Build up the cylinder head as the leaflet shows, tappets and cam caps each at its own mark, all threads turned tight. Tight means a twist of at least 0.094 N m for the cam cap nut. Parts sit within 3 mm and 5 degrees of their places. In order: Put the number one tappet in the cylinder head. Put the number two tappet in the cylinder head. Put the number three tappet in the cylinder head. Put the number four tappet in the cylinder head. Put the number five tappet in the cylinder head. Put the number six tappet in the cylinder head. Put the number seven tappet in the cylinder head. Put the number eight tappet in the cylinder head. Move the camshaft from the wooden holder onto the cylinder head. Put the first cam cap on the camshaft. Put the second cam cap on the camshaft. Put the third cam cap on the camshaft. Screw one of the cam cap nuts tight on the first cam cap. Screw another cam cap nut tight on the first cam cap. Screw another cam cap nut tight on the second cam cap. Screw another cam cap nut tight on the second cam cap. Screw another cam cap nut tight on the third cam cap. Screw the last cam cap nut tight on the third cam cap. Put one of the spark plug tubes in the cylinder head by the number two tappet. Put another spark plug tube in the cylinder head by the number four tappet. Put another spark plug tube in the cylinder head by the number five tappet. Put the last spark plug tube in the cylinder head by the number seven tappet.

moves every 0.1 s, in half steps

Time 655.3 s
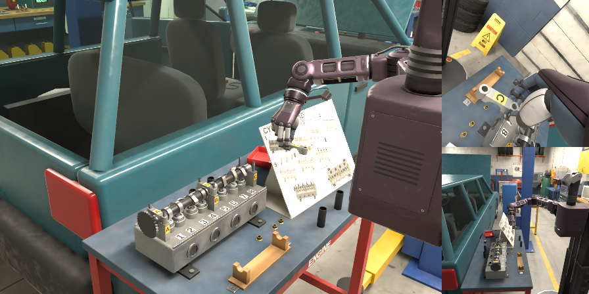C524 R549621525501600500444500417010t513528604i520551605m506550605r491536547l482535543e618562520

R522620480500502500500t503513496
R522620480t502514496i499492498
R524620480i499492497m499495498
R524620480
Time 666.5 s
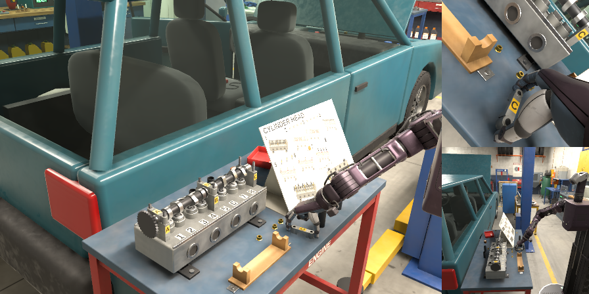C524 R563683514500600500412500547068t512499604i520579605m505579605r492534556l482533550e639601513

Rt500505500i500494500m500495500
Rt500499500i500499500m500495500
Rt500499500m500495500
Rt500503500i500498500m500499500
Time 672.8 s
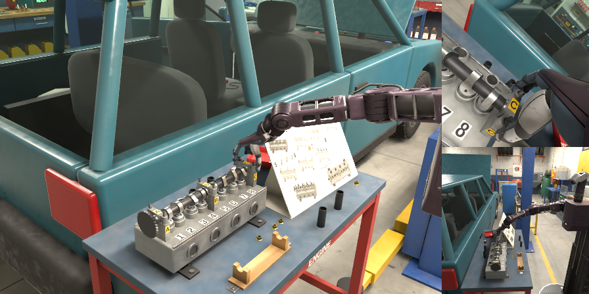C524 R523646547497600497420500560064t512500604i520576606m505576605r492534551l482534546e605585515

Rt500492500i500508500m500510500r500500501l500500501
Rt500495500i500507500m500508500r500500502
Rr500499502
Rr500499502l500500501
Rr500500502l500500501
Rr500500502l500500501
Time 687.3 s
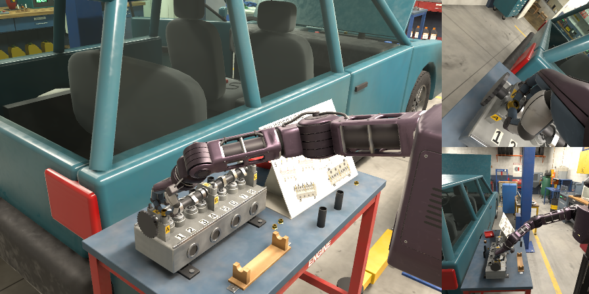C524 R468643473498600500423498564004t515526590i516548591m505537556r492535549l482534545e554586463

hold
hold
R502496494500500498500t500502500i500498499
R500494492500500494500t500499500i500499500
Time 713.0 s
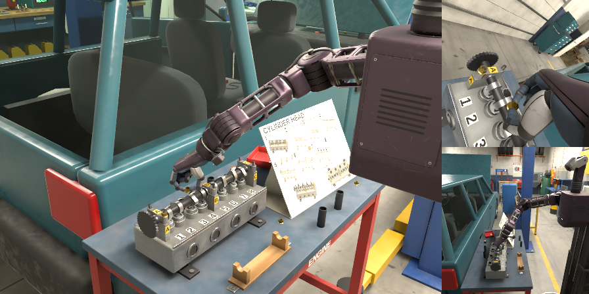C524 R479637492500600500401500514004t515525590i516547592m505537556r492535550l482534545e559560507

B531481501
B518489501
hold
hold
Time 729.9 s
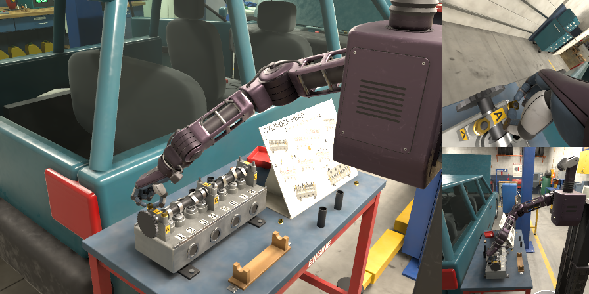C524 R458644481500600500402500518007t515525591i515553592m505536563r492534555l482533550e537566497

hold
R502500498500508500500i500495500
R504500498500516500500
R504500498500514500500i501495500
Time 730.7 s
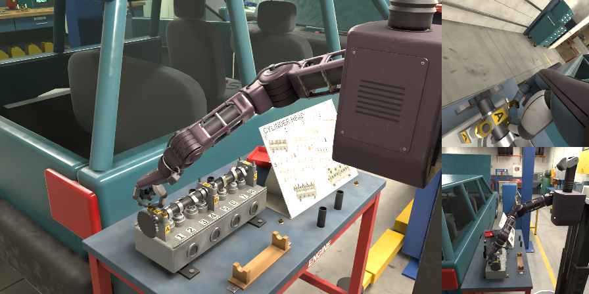C524 R458644481500600500404500527003t515528590i515550591m505537560r492534553l482533548e537567497

R502498498500548500500t503521488i505480486m500500497l501500498
R502498498500562500500t503522486i505478484m500500497r500500498e484514470
R502500498500566500500r500500498l500500498
R504500498502568500500t505522485m500500497r500500498l500500498
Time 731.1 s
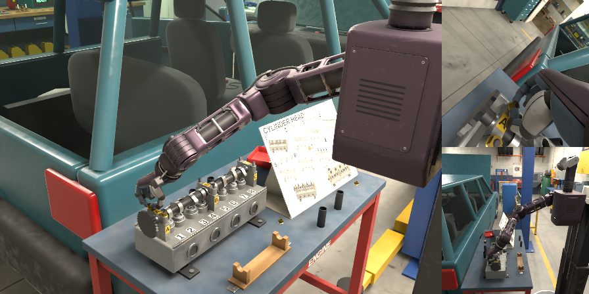C524 R458644481500600500421500561002t511528590i516549592m506537557r492534551l483533546e535570492

R504500496500566500500t506519488i504482487r500500498e487536450
R504500498500568500500m500500497r499500498l500500498
R506500498500564500500t508520486i504480485r499501498
R506500498500542500500t509523484i505478483m500501498l500501498
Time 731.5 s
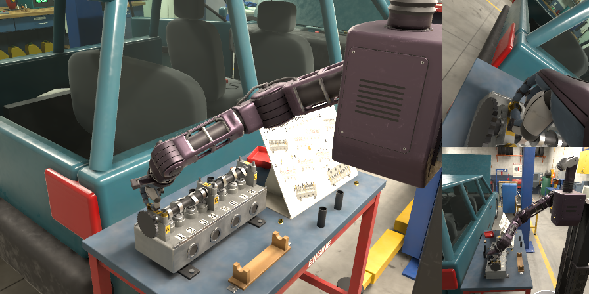C524 R458644481500600500453500588002t509528590i516549592m506537554r492534549l482533544e531575482

R506500498500520500500r500501499
Rr500501499
Rr500501499l500501499
hold
R506502498t506513493i502488492
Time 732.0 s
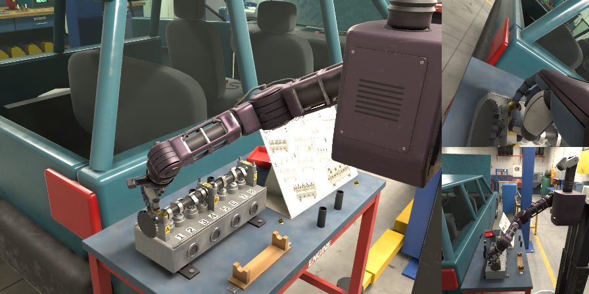C524 R458644481500600500457500590003t509528591i516549592m506538553r492535547l482535543e530575479

R508502498500500498500t500499500i500499500r500499501l500499501
Rt500498500i500502500
Rt500495500i500504500
R502500498500480500500t501494500i500505499m500499502r500500501l500500501
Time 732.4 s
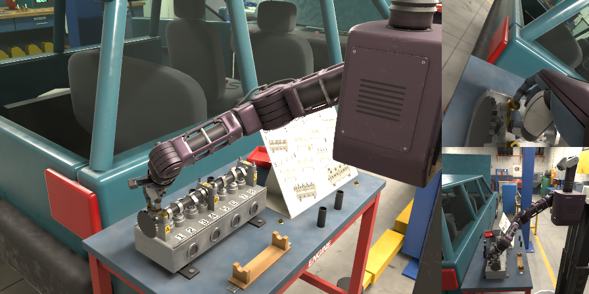C524 R459644481501600500457500590007t509525590i515553592m506538553r492534548l482534544e531575479

R498500498500444500500t503497500i499504499m500500505r500500503l501499503e531512549
R498498500500414500500t504499500m500500505r500499503
R500498502500400500500t504501500i499500500m500500505r500500505l501499505
R502498500500396500500m500500504r500500504
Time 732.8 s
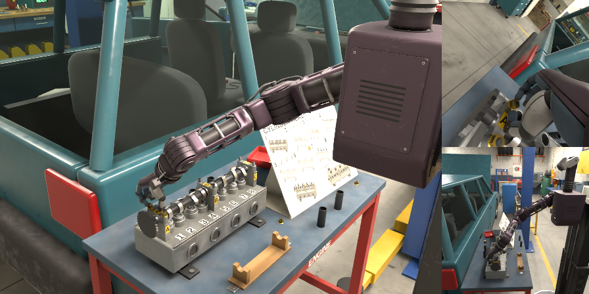C524 R459644481501600500416501555010t513524590i514555592m506537559r492534553l482532548e537576490

R500498498500398500500i500499500m500499504
R500498496500404500500r500500502e511468538
R498498498498416500500
R498498498498426500500
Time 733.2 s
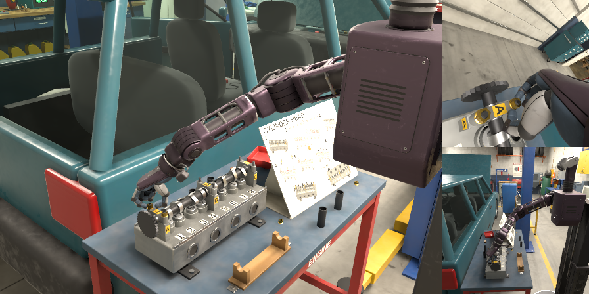C524 R459644481501600501400501498009t514524590i514555592m506536562r492534555l482532550e540571498

R498498500500434502500
R498496500500436502500
R498498498500436500500
R500498494500444500500
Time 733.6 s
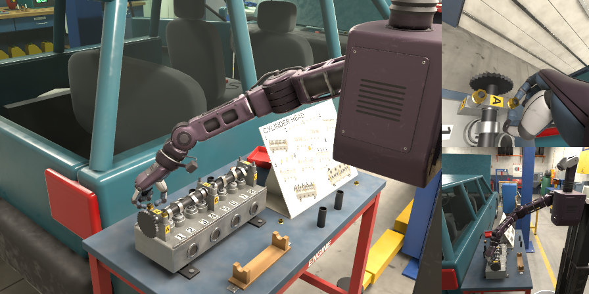C524 R458644482501600501409501458009t514524590i514555592m506536562r492534555l482532550e539572496

R500498492500464502500
hold
hold
R502500498
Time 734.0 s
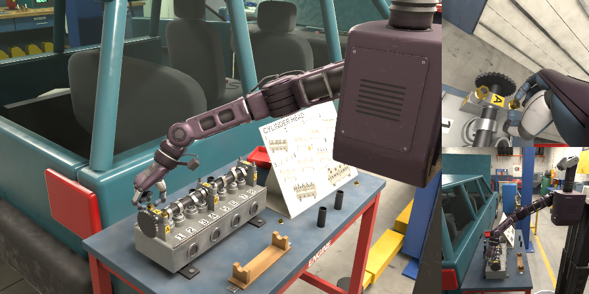C524 R458644481500600501414500448009t514524590i514555592m506536562r492534555l482532550e538574493

Rt501503500i501496500
R500500498t501504500i501495500
R498498498498498498500i500495500
Rt500503500i500501500
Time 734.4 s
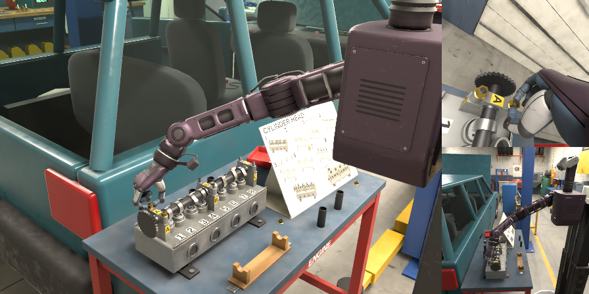C524 R458644481500600500415500448004t515527590i515552592m506536562r492534555l482532550e537574493

Rt499500500
R502500498t500504497i501492496m500500499r500500499
R502500498500502500500t501513492i503483490m500500498r500500498l500501498
R500500498502520500500t502515491i504482489m500500497l501500498
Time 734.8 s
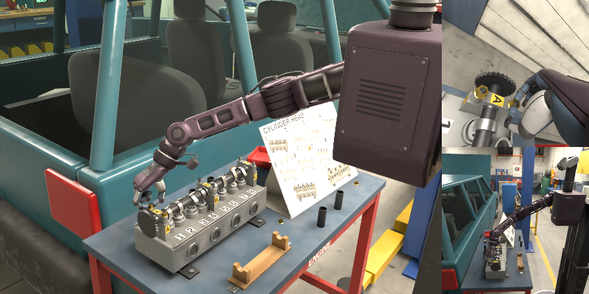C524 R458644481501600500414500449002t515528589i515550591m506536561r492534554l482533549e537574492

R502498500502544500500t502516491i504482489m500500497r500500497l501500498
R504498500502558500500t503519489i504481487m500500497l501500498
R504500500498560500500t504521487i505480485m500500497r500500498l500500498
R504500500498562500500i505479484r500500498l500500498e504486514
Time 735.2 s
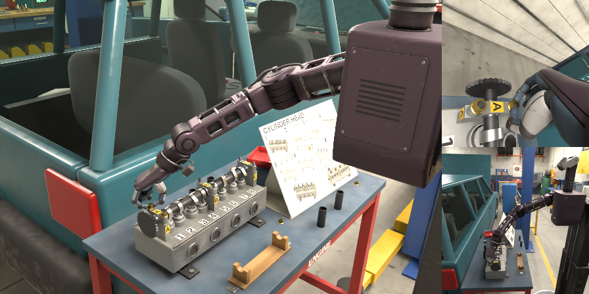C524 R458644481501600500402501481002t512529590i516550591m506536557r492534551l483533546e538569497

R504500500500566500500t506520486m500500497r500500498l500500498
R504500500500568500500r500500498
R504500502502568502500
R504500502502554502500t510521485m500501498r500501498l500501499
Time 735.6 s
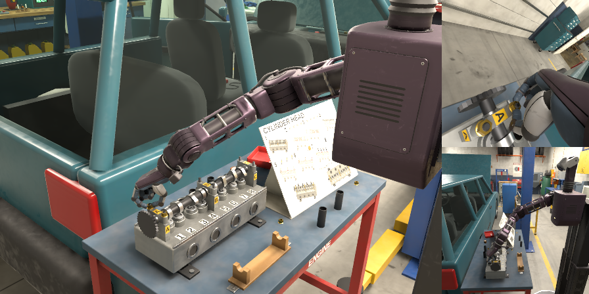C524 R458644481501600499402501518002t508529590i516550592m506536555r492534549l482533545e539571497

R504500504502532500500
hold
R504500506500504500500
hold
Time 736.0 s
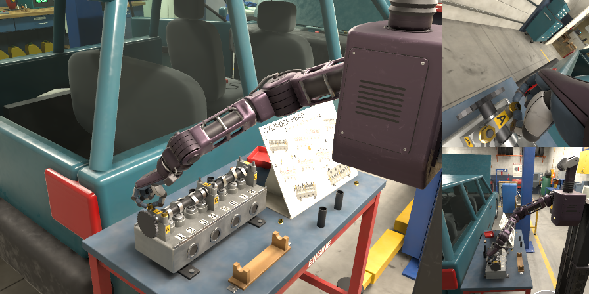C524 R458644481500600499405500531002t506529590i516550592m506537553r492534548l482534544e539573496

Rt513521485m500501499r499501499l500501499
R506500504t510517491i502485490
R504500502t503505498i500495498m500500501r501500500l500500501
R502500498t500498500i500501500m500499501r501499501l500499501
Rt500496500i500503500
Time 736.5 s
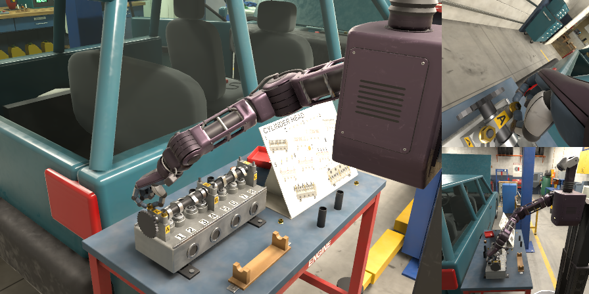C524 R458644480500600499405500531003t506528590i516550592m506537553r492534548l482534544e539573496

R502492500t500494500i499506500
R506466502t504491501i499510499m500499504r499500503l500499503
R516442506502502498500t505494501i498506500m500500505r499499503
R546438521504508496500t506497501m500500505r500499503e529460554
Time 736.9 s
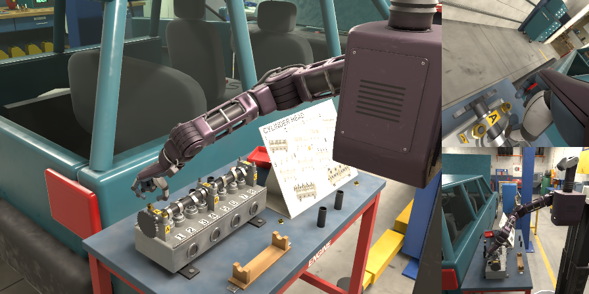C524 R459639481500600500405500532015t509520590i515558591m506536557r492534551l482533546e540571499

R577452535506514494500t504500500m500500505r500500504e551464567
R601476548508516494500l501500501e567478567
R609494554510518494500m500500503r500501503l501500501e575490561
R613506556510518492500t501500500r500500502l500500501
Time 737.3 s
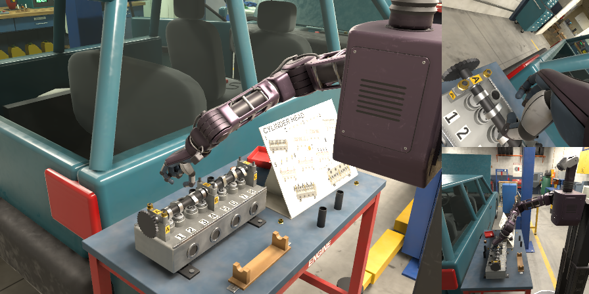C524 R478633491504600506409501542015t513520590i514559592m506536562r492534555l482533548e551566511

R611508554510518492500l500500501
R613510554508518492500l500500502
R613508554510518492500e583494537
R611508554510518492500e582490531
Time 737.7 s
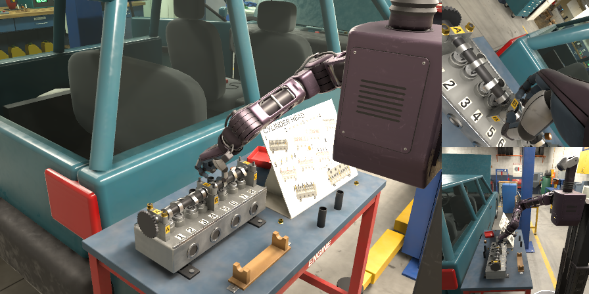C524 R500634503509599511415502553015t514520591i514559592m506537562r492534556l482533550e567566519

R607508554510518492500e582488527
R607508554508518492500e584490521
R609508554510518492500e588488519
R609508554510518494500e588488513
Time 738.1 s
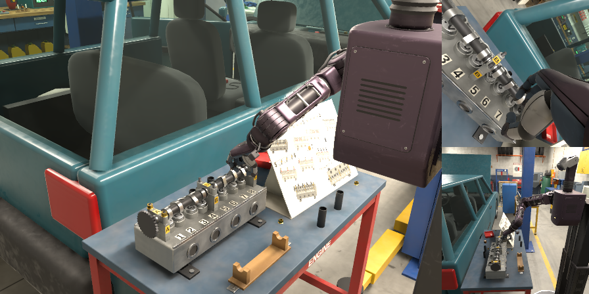C524 R520636514515598515422502562015t514520591i514559592m506537562r492534556l482533550e583563524

R609510554510520494500e586488509
R609518554510520492500
R603530552510520492500
R591554545508518492500
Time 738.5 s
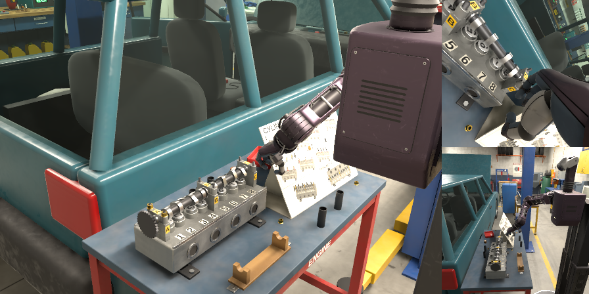C524 R541640525521596519431500572015t514520591i514559592m506537562r492534556l482533550e599562525

R573578537508514494500
R552600525e504538486
R530612514e482550482
R512620504e464560477
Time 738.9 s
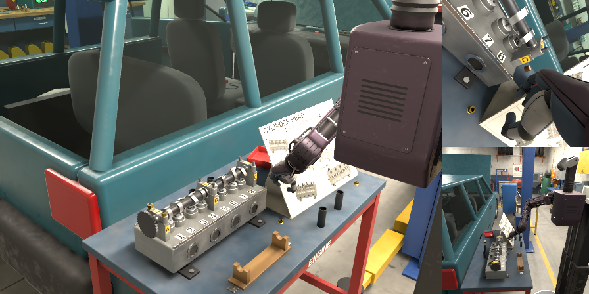C524 R550659530524595521434500575015t514520591i514559592m506537562r492534556l482533550e601569523

R504620500
R500602498
R500576498
R498542498
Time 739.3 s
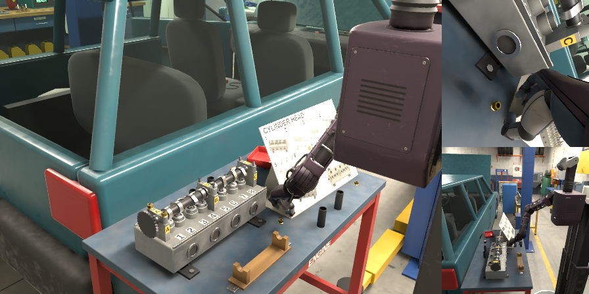C524 R551678530524595521434500575015t514520591i514559592m506537562r492534556l482533550e595581517

hold
R498500498
hold
hold
R500506500
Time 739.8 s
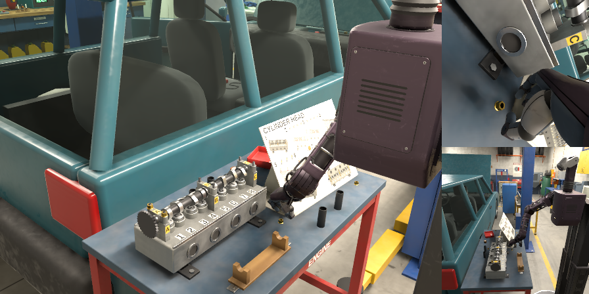C524 R550679530524595521434500575015t514520591i514559592m506537562r492534556l482533550e594582516

R500520502498496502500
R500534502
R500542500
R500534498
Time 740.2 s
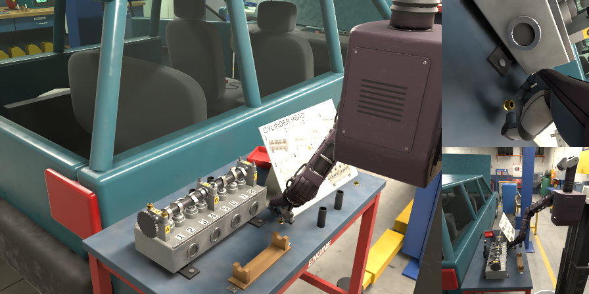C524 R550684530523595520433500574015t514520591i514559592m506537562r492534556l482533550e593585514

R500518498e486510492
hold
hold
hold
Rt501505500i501495500
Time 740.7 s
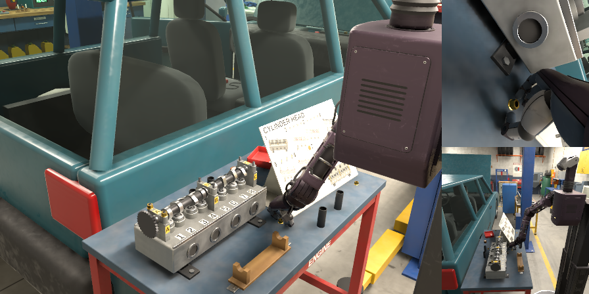C524 R550686530523595520433500574015t514520591i514559592m506537562r492534556l482533550e591587513

hold
Ri501495500
Ri500495500
Rt500501500i500495500
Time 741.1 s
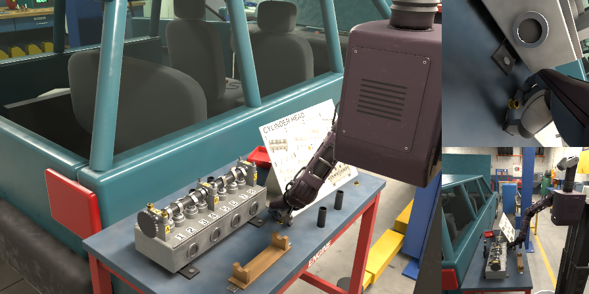C524 R550686530523595520433500574007t515525591i515553591m506537562r492534556l482533550e591587513

Rt500502500i500495500
Rt500503500i501495500
Rt499500500i500500501
Rt500501499i500498499m500500499r500500499
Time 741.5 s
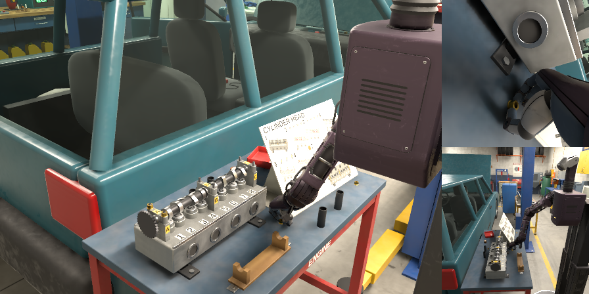C524 R550686530523595520433500574005t514526591i515549592m506537562r492534556l482533550e591586513

Rt500502498i500498498m500500497r500500497l500500498
R500496498t501504498i501496498
R498474496m500500497
R498450488500494500500m500500497r500500498l501500498
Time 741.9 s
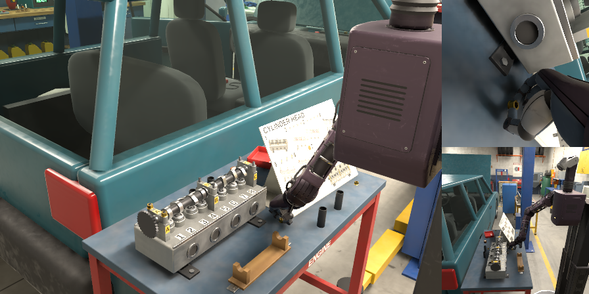C524 R550684530523595520433500574004t515526590i516548591m506537559r492534553l482533548e592586513

R498432470500474500500i500497499r500500498
R501426450500454500500m500500498l500501498
R501428434502440500500r500501498e544446529
R501432430500438500500
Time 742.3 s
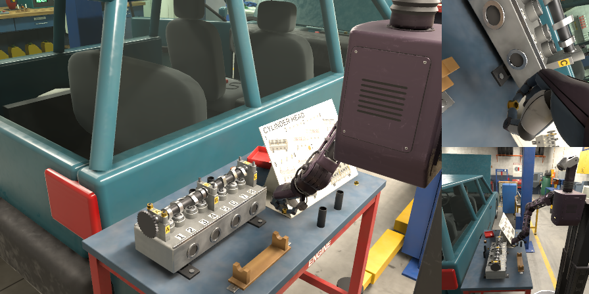C524 R550670521516595527414500551004t515526590i515548591m506537556r492534550l482534546e599577519

R501446438500446500500
R501460454500460500500
R500480472500478500500
hold
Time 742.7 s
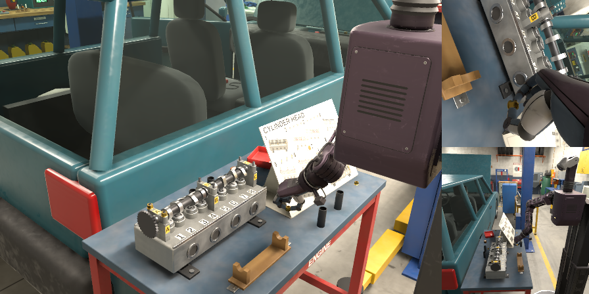C524 R551664513509595530405500530004t515526590i515548591m506537556r492534550l482534546e604571521

hold
hold
hold
hold
R500500500
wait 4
R498500498e520510492
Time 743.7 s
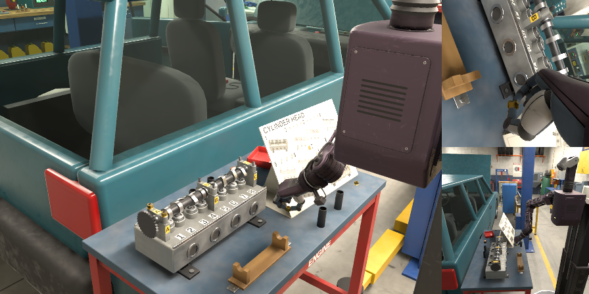C524 R551664513509595529405500530004t515526590i515548591m506537556r492534550l482534546e605571521

Re536520483
Re546524477
R500498498500498500500e544524475
Re542524475
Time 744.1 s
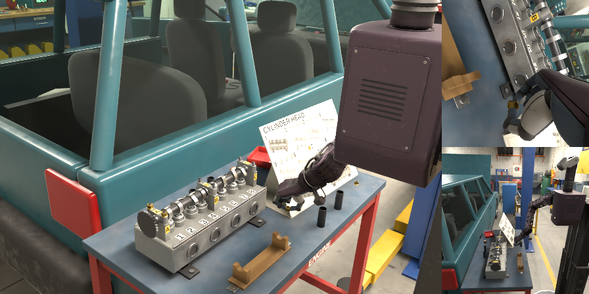C524 R551664513509595529405500530004t515526590i515548591m506537556r492534550l482534546e612575517

Re540526473
Re536526471
Re535526469
Re533526467
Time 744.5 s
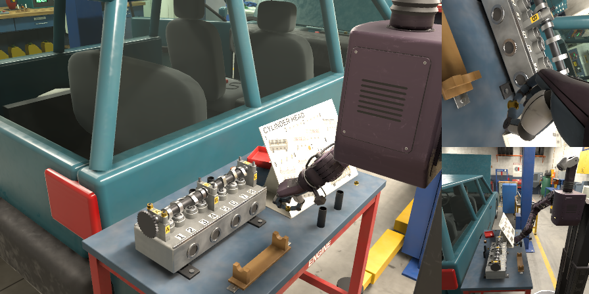C524 R551664513509595529404500529004t515526590i515548591m506537556r492534550l482534546e619580512

Re531528466
Re529530462
Re529530460
Re527530456
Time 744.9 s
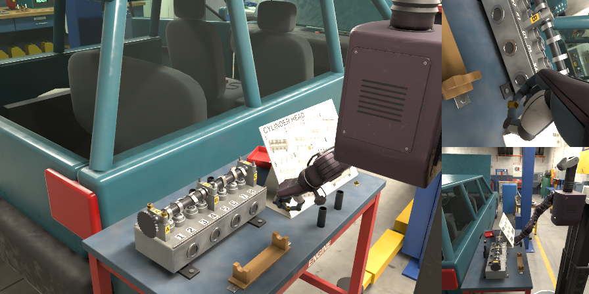C524 R551664513509595529404500529004t515526590i515548591m506537556r492534550l482534546e625585505

Re523530458
hold
hold
hold
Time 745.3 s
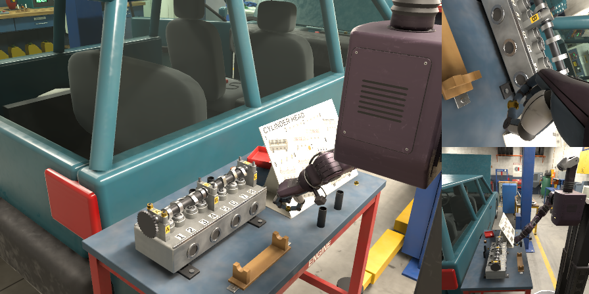C524 R551664513509595529404500529004t515526590i515548591m506537556r492534550l482534546e628589500

hold
R488476498500494500500
R476454496500482500500
R452442493500460500500
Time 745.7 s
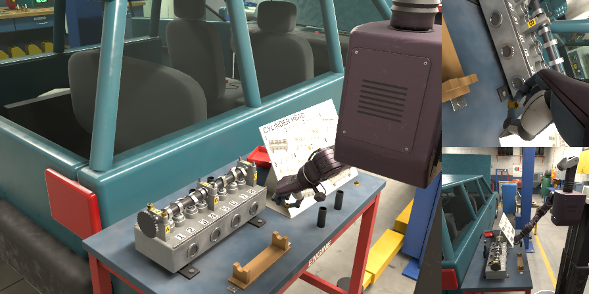C524 R549660513508595530403500525004t515526590i515548591m506537556r492534550l482534546e627587502

R430448491500440500500
R416452491500426500500
R412454491500424500500
R412452491500422500500
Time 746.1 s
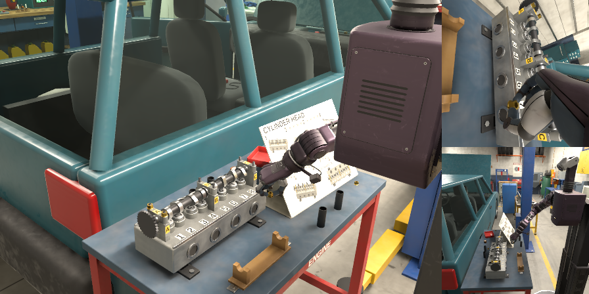C524 R534650511495595530402500482004t515526590i515548591m506537556r492534550l482534546e619580512

R412452491500424500500
R414452493500426500500
R416454495500428500500
R414454497500428500500
